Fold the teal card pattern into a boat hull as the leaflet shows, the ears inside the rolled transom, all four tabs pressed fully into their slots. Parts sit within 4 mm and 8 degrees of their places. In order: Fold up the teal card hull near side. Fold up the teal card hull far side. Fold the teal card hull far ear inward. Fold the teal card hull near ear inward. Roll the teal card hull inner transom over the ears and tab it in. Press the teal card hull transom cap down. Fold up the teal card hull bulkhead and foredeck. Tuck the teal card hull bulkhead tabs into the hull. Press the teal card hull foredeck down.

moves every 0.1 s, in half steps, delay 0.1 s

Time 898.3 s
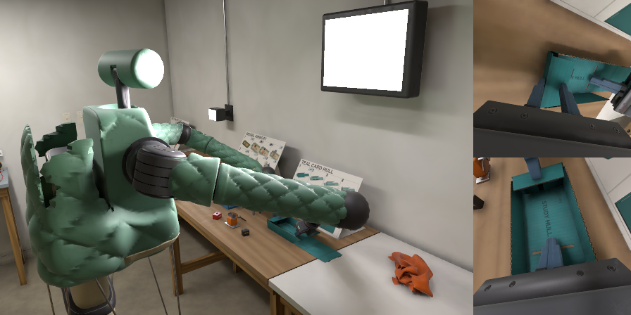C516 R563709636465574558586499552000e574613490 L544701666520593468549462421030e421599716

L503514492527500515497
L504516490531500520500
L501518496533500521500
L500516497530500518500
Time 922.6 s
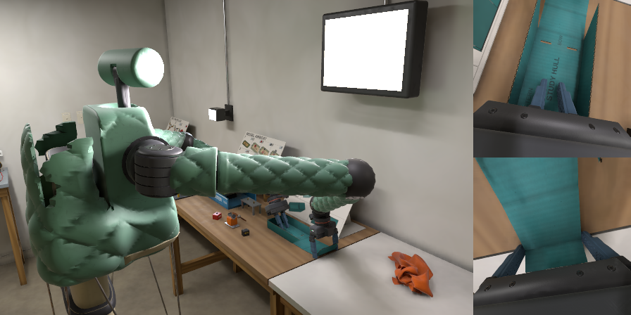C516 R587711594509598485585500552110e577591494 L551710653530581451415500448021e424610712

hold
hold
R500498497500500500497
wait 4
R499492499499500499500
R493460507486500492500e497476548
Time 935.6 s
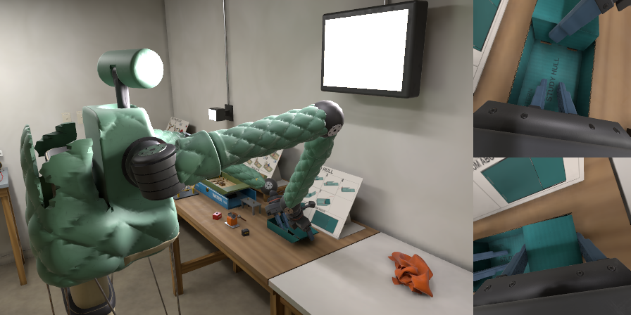C516 R571704628537586535551513415086e565554537 L551710653530581451415500448021e424611712

R494498506477498486500e475510557
R494500506479498487500e476514552
R499502501483498489500e482518541
R500504497489498492500e492520523
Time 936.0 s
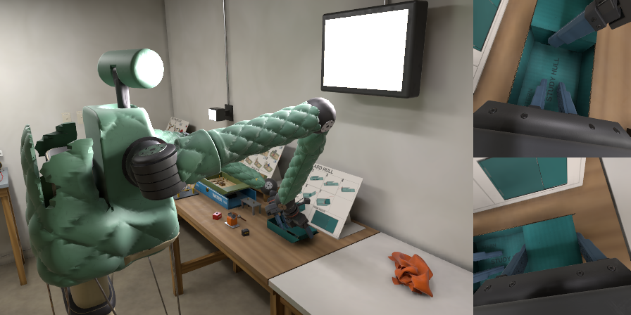C516 R571704629545587521552494414086e561553545 L551710653530581450415500448021e424611712

R501506496e506528500
R501504496501500501500e514534486
R503506494e518538479
R503508494503500503500e517540480
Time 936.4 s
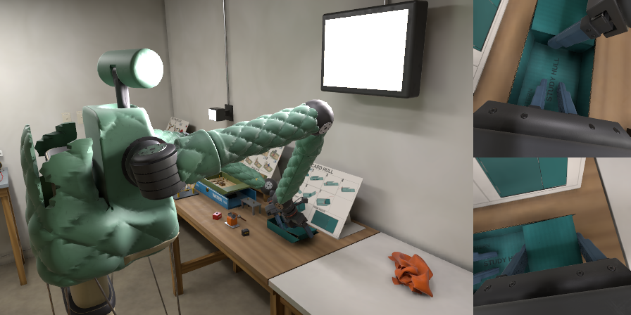C516 R571705628548586517551489415086e562556544 L551710653530581451415500448021e424611712

R504510493e517538477
R504510493501500501500e517542477
R503510494e515542479
R504510493501500501500e514542480
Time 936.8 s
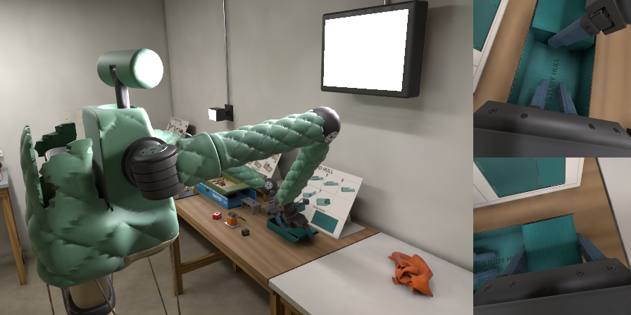C516 R571706628547586519551491415086e566562537 L551710653530581451415500448021e424611712

R504512493e511538483
R503510494501500501500e510536484
hold
hold
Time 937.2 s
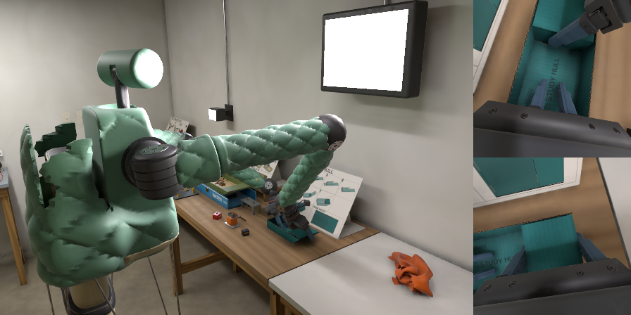C516 R572707627546586520551492415086e568566533 L551710653530581451415500448021e424611712

hold
R501506496500500500495
hold
R501508496e503524497
Re506534491
R501510496e508542486
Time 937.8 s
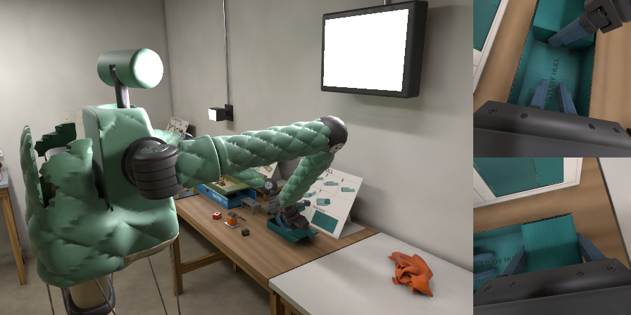C516 R572707627546586520551493415086e569568531 L551710653530581450415500448021e424611712

Re506538491
R503512494
R501512496500500500516
hold
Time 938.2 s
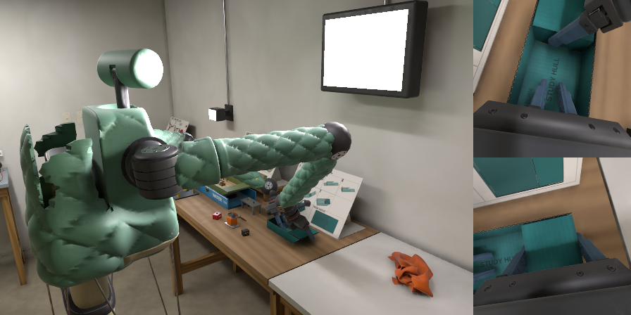C516 R572707627546586521552493415086e571571528 L551710653530581451415500448021e424611712

R501510496
hold
hold
hold
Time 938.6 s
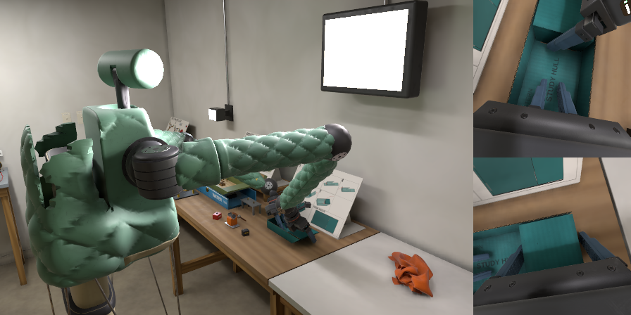C516 R572709627546587520552493415102e571572528 L551710653530581450415500448021e424611712

hold
hold
R500500494
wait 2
R500498497
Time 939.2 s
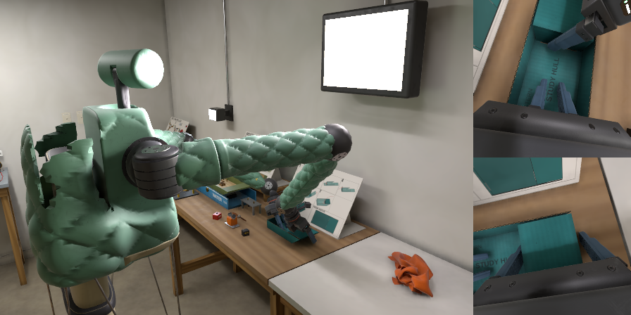C516 R572709626546586520552493415102e571572528 L551710653530581451415500448021e424611712

hold
R499494499e500510500
R497474503504500501500e510522473
R494452506507500504500e520534443
R497442503e518530445
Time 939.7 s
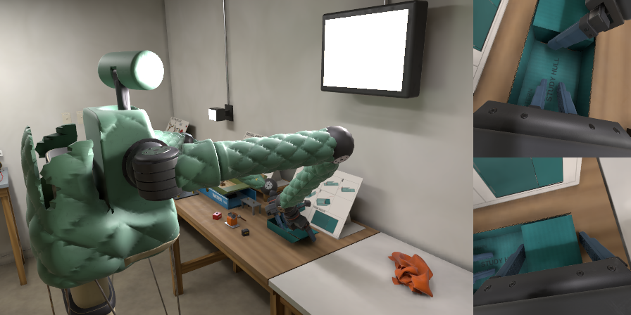C516 R572703627545587522551495414102e573574521 L551710653530581450415500448021e424611712

R500450494e510512465
R501472479e511518463
R503488466e511536452
R504504473e507536467
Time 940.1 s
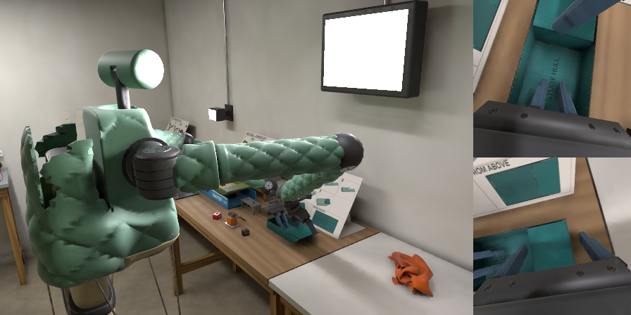C516 R572697623544587523552496414102e576577510 L551710653530581451415500448021e424611712

R500514489e500528497
R500514497e497518511
R500510500
R500512497
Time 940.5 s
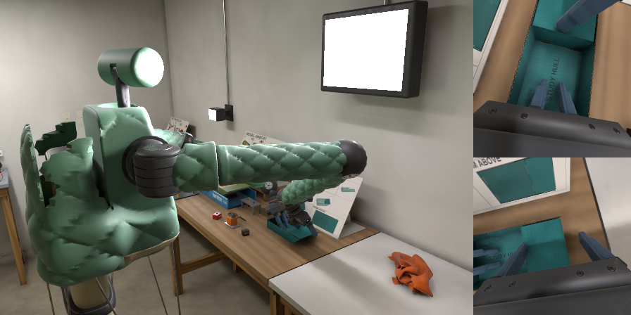C516 R572699622544587523552497415101e576580509 L551710653530581451415500448021e424611712

R500514497
hold
hold
hold
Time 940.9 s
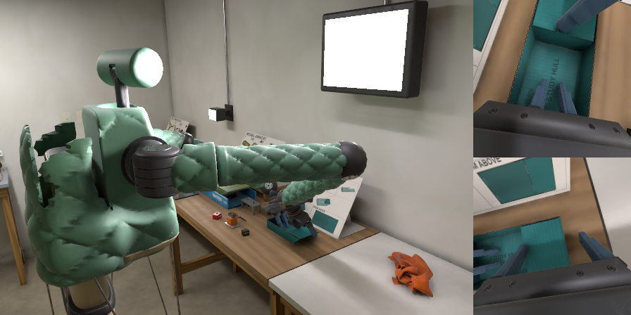C516 R572699622544586525552498414101e576581508 L551710653530581451415500448021e424611712

R501486496497500500500
R506460491500500500503 L496508496
R514440480509500506500 L496474499
R521432465518500513506 L493434504500500500513
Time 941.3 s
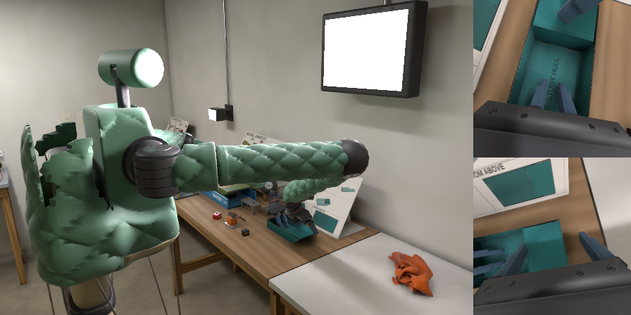C516 R574693621542587527552502414103e577577502 L551709653530582450415500448021e424610713

R525430455527500515500 L492402506496500496500
R528426452528500517500 L486394511493500493540e470474516
R528428455530500518500e498486394 L482402518489500492540e463482514
R530434459528500517500 L480404528486500492540
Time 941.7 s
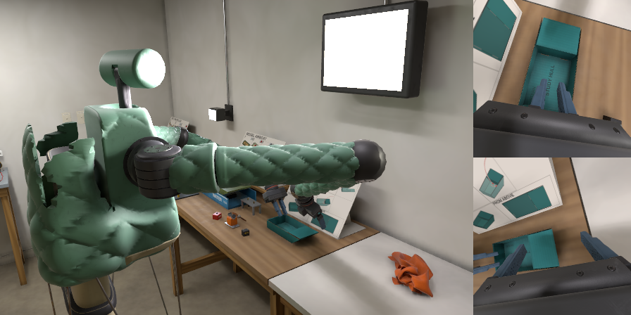C516 R580678612531584545550526417108e578573475 L549687656534577446415501448021e414602717

R518458476517500511500 L479414533484500493540
L479420535483500492540
L486452523489502494540
L494486509497502497540
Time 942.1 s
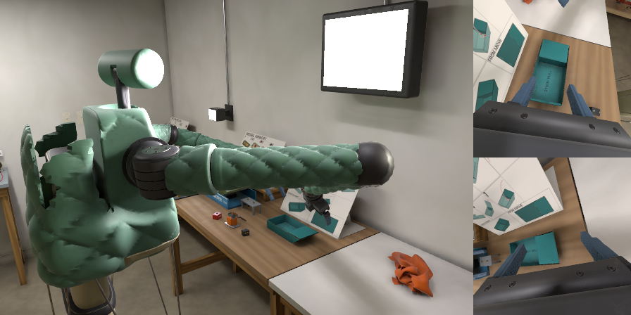C516 R583672609527582551548534419108e577572467 L545672663537570439415500448061e404601720

L500498497500500500540
L500496494500500500540
L500494494500500500521
L497496497
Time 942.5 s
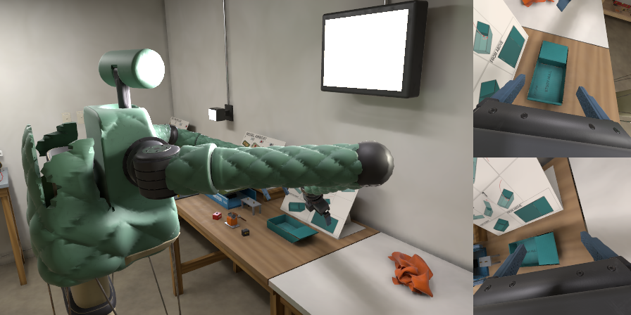C516 R583673609527582551548534419108e577572467 L545672663537570439415500448109e403601720

hold
hold
hold
hold
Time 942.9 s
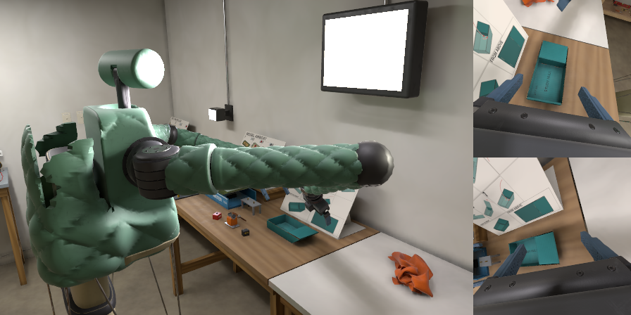C516 R582672609527582551548534419108e577572467 L545672663537570439415500448110e403601720

hold
hold
hold
hold
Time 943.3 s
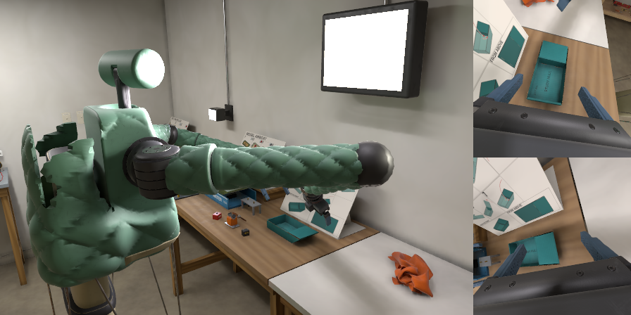C516 R583673609527582551548534419108e577572467 L545672663537570439415500448110e403601720

hold
L499498496
hold
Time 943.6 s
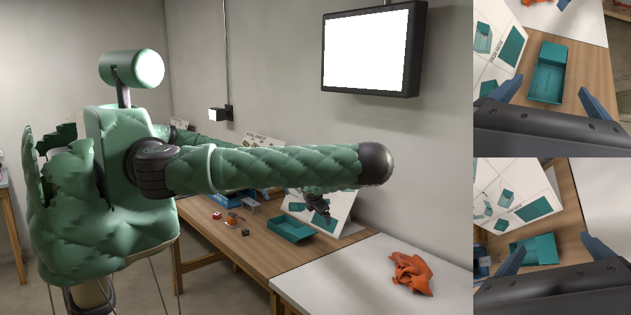C516 R583673609527582551548534419108e577572467 L545672663537570439415500448110e403601720

hold
hold
hold
hold
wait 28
done
